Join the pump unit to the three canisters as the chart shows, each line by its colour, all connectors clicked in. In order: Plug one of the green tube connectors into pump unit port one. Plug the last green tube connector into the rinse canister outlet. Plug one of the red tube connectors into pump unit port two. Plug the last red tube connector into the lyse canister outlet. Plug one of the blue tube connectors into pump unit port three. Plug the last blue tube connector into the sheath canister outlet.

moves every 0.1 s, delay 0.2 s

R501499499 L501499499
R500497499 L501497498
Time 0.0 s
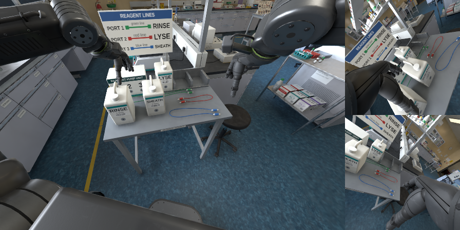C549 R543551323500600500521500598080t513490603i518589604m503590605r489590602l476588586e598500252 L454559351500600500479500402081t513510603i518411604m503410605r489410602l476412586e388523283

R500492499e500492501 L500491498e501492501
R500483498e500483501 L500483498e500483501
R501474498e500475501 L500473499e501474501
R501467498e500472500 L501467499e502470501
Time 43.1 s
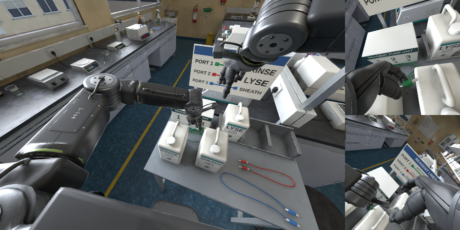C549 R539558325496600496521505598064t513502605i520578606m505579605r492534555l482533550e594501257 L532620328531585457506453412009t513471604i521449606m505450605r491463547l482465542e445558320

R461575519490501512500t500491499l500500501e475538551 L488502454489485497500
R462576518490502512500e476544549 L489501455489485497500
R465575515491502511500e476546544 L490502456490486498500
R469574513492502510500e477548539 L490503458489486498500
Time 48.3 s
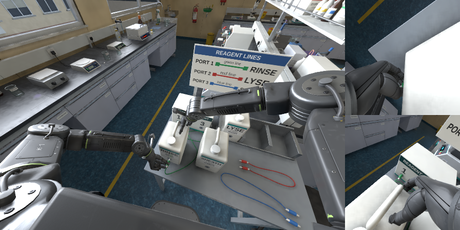C549 R511627336469591472518534592066t513500604i520580605m505579605r492534556l482533550e577541293 L491659300590536477540409512009t512472605i521450606m505450606r491463547l482465542e399584294

Lt504480492i497511496m499511495
Ri500498500 Lt504477491i497512495m499512494
hold
Ri500497500 Lt505475488i498514494m500513493
L503499502t507468483i497518492m500517491
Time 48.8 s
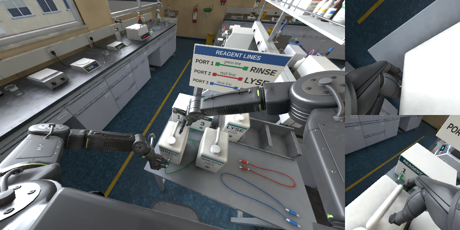C549 R511627336469591472519534592066t513500604i520579605m505579605r492534556l482533550e577541293 L491659301590536477540409512009t511471604i520450606m504450606r491463547l482465542e399584295

L504498504t507467482
R501499499 L506498508t506467482i496519492
L507497510m501518490
L507497511e508498508
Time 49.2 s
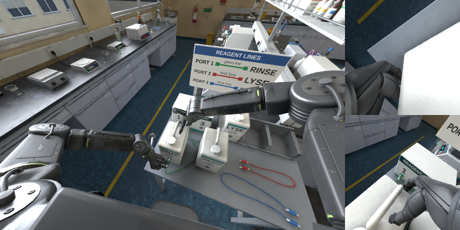C549 R511627336469591472519534592066t513500604i520579605m505579605r492534556l482533550e577541293 L491659301590536477540409512008t510470604i520450606m503450606r491463547l482465542e400584295

Ri499497500 L507496513i497520491
L507496513
Ri499494501m500496500 L507496513
Ri500492501 L506496510
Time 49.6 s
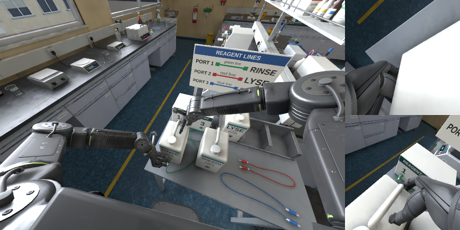C549 R511627337469591472519534592068t513500604i520582604m505581605r492534556l482533550e577542293 L493659304590536476540409512008t510469603i519449606m503449606r491463547l482465542e401584297

Ri500491502m500494500 L506496509
Ri500489502m501492500 L505496507
Ri500488502
Ri500486502m501489501
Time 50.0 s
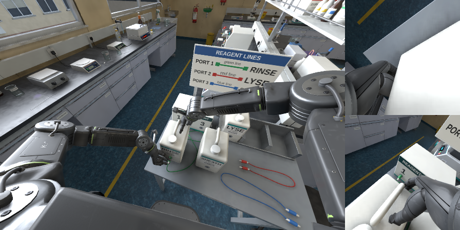C549 R511627337469591473519534592071t513500604i520584604m505584605r492534556l482533550e577541293 L494659306590536476540409513008t510468603i518448606m503448606r491463547l482465542e402584298

Ri500485502m500488501
Ri500483502m500487501
Ri500482502m500486500
Ri500482502 L503497502t507472486i499521492m502519491
Ri500481502m501486500 L501498498t506475488i499520493m502518492
Ri500481501m501485500 L499499493t506476489i497518493m503517492
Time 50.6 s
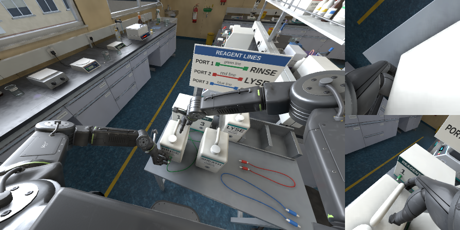C549 R511626337469591473519533592070t513500604i520583605m505583605r492534556l482533550e577541292 L494659306590536476540409513008t509468603i518447606m502448606r491463547l482465542e402584297

Ri500481501 L497500489t507477490i492516494
Ri499481500m500486499 L497500490
Lt504478490m498516492
L499499495m498515493
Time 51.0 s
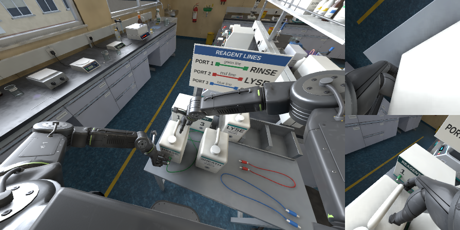C549 R511627336469591473519534592065t513500604i521579605m506578606r492534556l482533550e577541291 L493659303590536477540409512008t512469604i520448607m506448607r491463547l482465542e401583296

Ri499486500 Li498516494m499515493
Ri499488500m500494499
Ri500490501 Lt505478491
Rm500496500
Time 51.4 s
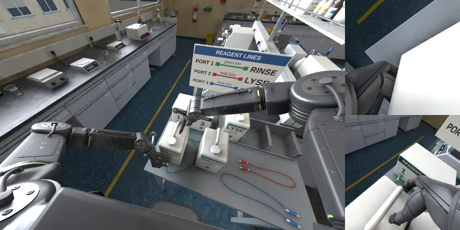C549 R511627336469591473519534592061t513500604i520574605m506574605r492534556l482533550e577541292 L492659302590536477540409512008t511469604i520448607m504448607r491463547l482465542e400583295

Ri500491501m500497500 L500499498
Ri500491500m499498500 L500499496t504478491
Ri500492500
Ri500493500m500499500 L500499496
Lt503484494i496512496m500511495
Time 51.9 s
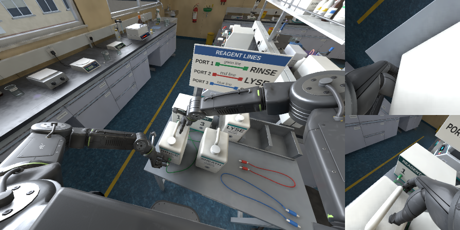C549 R511627336469591473519534592062t513500604i520575606m505575605r492534556l482533550e577541292 L492659302590536477540409512008t512469604i522449607m505449607r491463547l482465542e400583295

Ri500494500m501500500 Lt502483494m500512495
Ri500495500m500501500 Lt503481492i496514495m499513494
Ri500495500m500501500 Lt503479491i497515494m499514493
R500497499t500505500i500500499m500499500 Lt502481492i498514495m499512494r500500501l500500501
R502493505t500511500i500502500m500499500 L500499498t501491496i499506497m500504496r500500502
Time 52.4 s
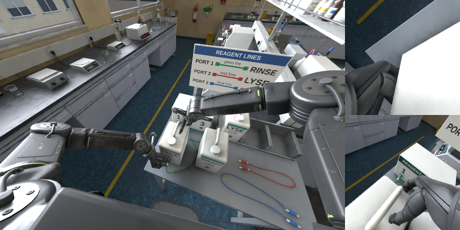C549 R511627336469591472519534592063t513500604i520576606m505576605r492534556l482533550e577541292 L492659302590536477539409512009t512470604i520448607m506449607r491463547l482465542e400583295

R504488510t500512500m500499500 Lt500505499i499495499m499495498r501503505l501502504
R508484512t500512500m500501500 L500499500t500511500i500491499m500491499r500502507l501502505
R511482511t500507500m500499500 L499499500t500512501i500492499m499491500r500502506l500501504
R514482509501500500500t500505499i500495500m500495499r500500499 L498499500i499494500l500500502
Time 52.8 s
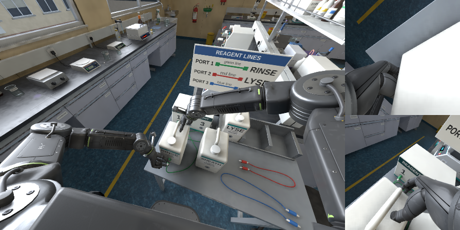C549 R511625338469591472518534592055t513509605i520578606m505576605r492534556l482533550e577541292 L492659302590536477539409512011t513471604i521447606m506448605r491464549l481465544e400583295

R518482508t500499500i500500499m500498500r500500499e510490494 L496497499t500503500i498498500m500498500r500500502l500500501
R523484507501499499500t500502500i500495500m500494500r500500499 L491494498i499500500l500500501
R531485508502499499500i500492500m500491501r500500501 L486490498m500501500l500500501
R542486510503499499500i500488500m500488500r500500501 L483488498500501501500i500501500l500500501
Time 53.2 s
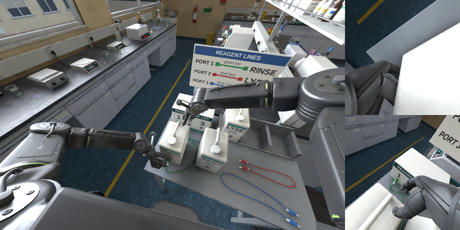C549 R515620342469591473518534592045t513516604i520575606m505573605r492534555l482533550e580539291 L492659302590536477539409512030t513482605i520439605m505439605r491466555l482466548e400583295

R555487510504500499500t500503500i500489500m500495500 L481486498501502501500
R568490509504500499500i500495500m500495500e539498476 L479486499501503501500
R576494503505500498500i500495500m500497500 L476484499502504502500
R577499495506500498500t500509498i500495499m500494498r500500499 L473483501502506503500
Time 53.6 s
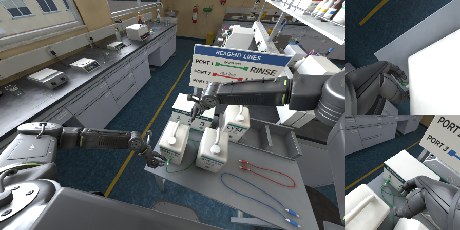C549 R528615345470592475518531593034t513517604i520565605m505563605r492534556l482533550e588537287 L486655302590537476540409511028t513481604i520440605m505440605r491466555l482466549e396580293

R572504487506500498500t499500500i500498500m500499500r500500499e548514461 L469480503504509504500
R562507481506501498500i500499500r500500499 L465478507506513506500
R554510477506501498500t500496501r500500501 L463475513510518508500
R549513474506501498500r500500501e534519461 L463474521514523510500
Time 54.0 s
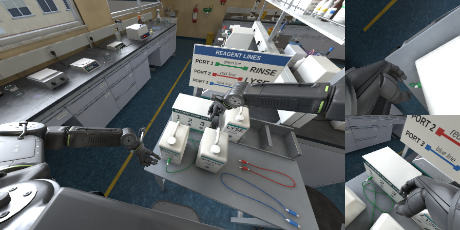C549 R552614345472594481518525595023t513523604i520560605m505558604r492534555l482533550e603537276 L477650303587540472543410506028t513481604i520440605m505440605r491466555l482466549e389574289

R545516472506501498500e532521459 L465474528519527511500
R543518471506502498500e528520459 L469475532522530511500
R539519471505502498500 L473477534525531510500
R534519473505502498500 L477479534527532508500
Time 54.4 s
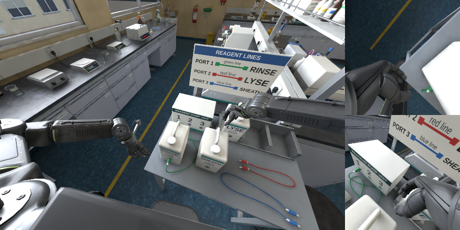C549 R569618338474596488520518596028t513519605i520560605m505560605r492534556l482533550e615543262 L465642309575553460551415483028t513481604i520440605m505440605r491466555l482466549e385567286

R531521474504501498500e516520466 L479481533528531506500
R530523474505501497500 L481483531527530504500
R531529472504502497500 L483486527525527502500
R533534470505502497500 L487488521521523501500
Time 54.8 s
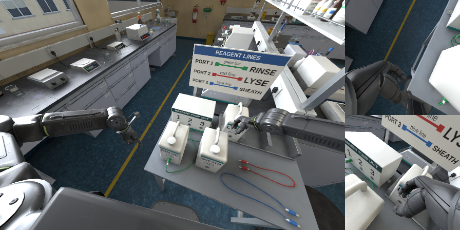C549 R581625329476597494522511597028t513519605i520560605m505560605r492534556l482533550e622549250 L456636320554571456545431443028t513481604i520440605m505440605r491466555l482466549e383563285

R536541468505503497500 L490491515516517500500
R538547465505503496500 L495495508510510500500
R540552462505503496500
R539553462504503496500 L500499500
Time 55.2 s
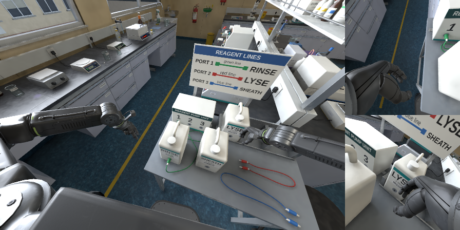C549 R591635320479598500525505597028t513519605i520560605m505560605r492534556l482533550e625555238 L451632328541583462526449418028t513481604i520440605m505440605r491466555l482466549e381561281

R536550464503503497500
R530542469502502497500
R522531477
R513518486
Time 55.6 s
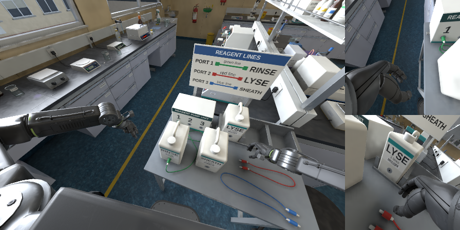C549 R604652309483598505528500596028t513519605i520560605m505560605r492534556l482533550e626562230 L450632329540584463523452415028t513481604i520440605m505440605r491466555l482466549e380561281

R505507493500501499500
hold
hold
hold
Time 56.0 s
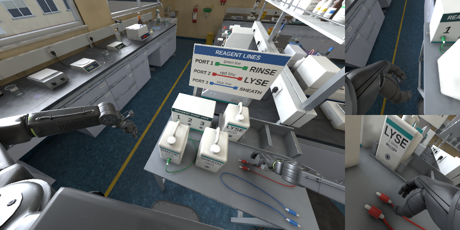C549 R610660303485599506529498596028t513519605i520560605m505560605r492534556l482533550e626565227 L450631329540584464523452415028t513481604i520440605m505440605r491466555l482466549e380561281

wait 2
R500500500 L499499499
R499500501
hold
L499500499
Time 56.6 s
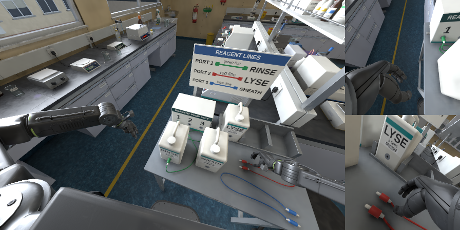C549 R610660303485599506529499596028t513519605i520560605m505560605r492534556l482533550e626565227 L450631329540584463523452415028t513481604i520440605m505440605r491466555l482466549e380561281

hold
L499500499
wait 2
R495502500
R490506502
R486511503501499500500
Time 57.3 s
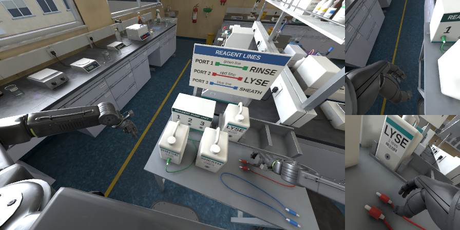C549 R610660304485599506529499596028t513519605i520560605m505560605r492534556l482533550e626565227 L450632329540584464523452415028t513481604i520440605m505440605r491466555l482466549e380561280

R484515504
R487517503e495513514
R490516502e496510512
R495513500
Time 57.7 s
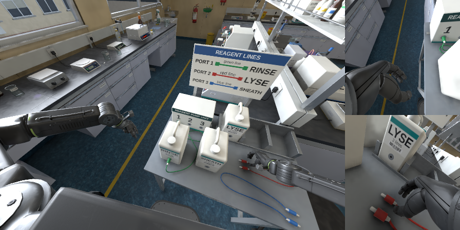C549 R606663305485599506529498596028t513519605i520560605m505560605r492534556l482533550e625568230 L450632329540584464523452415028t513481604i520440605m505440605r491466555l482466549e380561280

R498510499
hold
hold
R499501499
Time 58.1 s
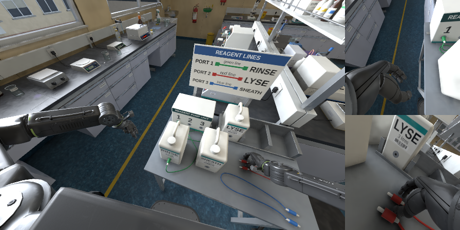C549 R604668305485599507529498596028t513519605i520560605m505560605r492534556l482533550e624571233 L450632329540584463523452415028t513481604i520440605m505440605r491466555l482466549e380561280

hold
hold
hold
hold
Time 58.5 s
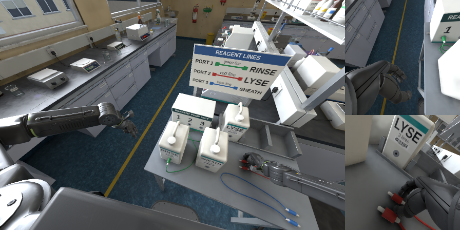C549 R604669305485599507529498596028t513519605i520560605m505560605r492534556l482533550e624571233 L450632329540584464523452415028t513481604i520440605m505440605r491466555l482466549e380561280

Rt500505500i500495500m500495500
hold
Rt500505500i500495500m500495500
R500500499t500504500i500495500m500495500
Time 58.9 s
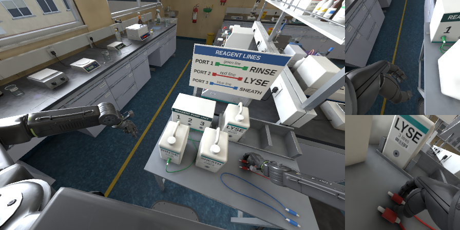C549 R604669305485599507529498596024t513521605i520558605m505558605r492534556l482533550e624572233 L450632329540584464523452415028t513481604i520440605m505440605r491466555l482466549e380561280

Rt500504500i500495500m500495500
Rt500504500i500495500m500495500
Rt500505500i500495500m500495500
Rt499500500i500500499m500495500
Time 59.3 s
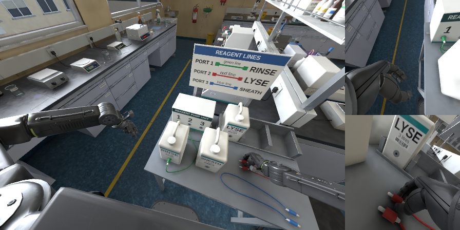C549 R604669305485599507529498596014t513526605i520552606m505552605r492534556l482533550e624572233 L450632329540584463523452415028t513481604i520440605m505440605r491466555l482466549e380561280

Rt500508498i499496499m500498499r500500499
Rt501517494i499492497m500495497r500500497l500500498
Rt503525490i498489496m499492495l501500498
Rt503520492
